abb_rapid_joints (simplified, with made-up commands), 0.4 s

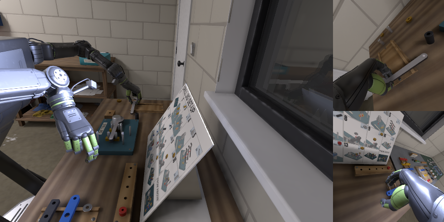R joints 107 55 -110 126 -119 95 -65, 439 -271 124, 0 -1 -100, 71 -70 0, 47, tips 15 16 124, 24 78 125, 6 78 126, -10 40 66, -22 39 59. L joints 89 67 -107 107 49 -53 56, 513 342 28, 0 11 -99, -100 0 0, 10, tips 15 -35 123, 24 -60 125, 7 -60 124, -10 -40 62, -21 -40 56. Torso joints 423. Base. Camera 638 -717 478, 7 90 -43, 100 -5 6
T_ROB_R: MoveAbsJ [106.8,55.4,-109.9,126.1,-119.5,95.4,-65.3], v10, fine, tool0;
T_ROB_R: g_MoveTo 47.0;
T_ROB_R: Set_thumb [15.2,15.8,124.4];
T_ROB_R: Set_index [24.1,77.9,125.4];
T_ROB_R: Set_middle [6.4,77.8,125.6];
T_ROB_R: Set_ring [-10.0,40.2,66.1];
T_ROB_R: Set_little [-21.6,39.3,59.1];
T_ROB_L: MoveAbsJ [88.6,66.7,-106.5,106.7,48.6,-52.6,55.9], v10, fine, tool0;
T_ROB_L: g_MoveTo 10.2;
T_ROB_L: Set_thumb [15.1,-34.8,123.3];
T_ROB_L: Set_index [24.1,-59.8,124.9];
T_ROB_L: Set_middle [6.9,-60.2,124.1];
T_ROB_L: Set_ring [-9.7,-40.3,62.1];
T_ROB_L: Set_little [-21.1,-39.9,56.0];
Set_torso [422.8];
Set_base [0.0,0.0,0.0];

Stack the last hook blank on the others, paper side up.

T_ROB_R: Set_thumb [15.3,15.3,124.4];
T_ROB_R: Set_index [24.2,78.2,125.5];
T_ROB_R: Set_middle [6.4,77.7,125.6];
T_ROB_R: Set_ring [-10.0,40.2,65.9];
T_ROB_R: Set_little [-21.1,39.2,58.5];
T_ROB_L: MoveAbsJ [92.1,64.5,-103.4,110.9,51.8,-60.3,57.3], v150, fine, tool0;
T_ROB_L: g_MoveTo 0.0;
T_ROB_L: Set_thumb [20.0,-67.3,107.0];
T_ROB_L: Set_index [20.5,-40.8,117.0];
T_ROB_L: Set_middle [5.5,-44.2,117.1];
T_ROB_L: Set_ring [-9.7,-40.8,57.8];
T_ROB_L: Set_little [-20.9,-40.3,53.1];
Set_base [0.1,0.2,0.0];
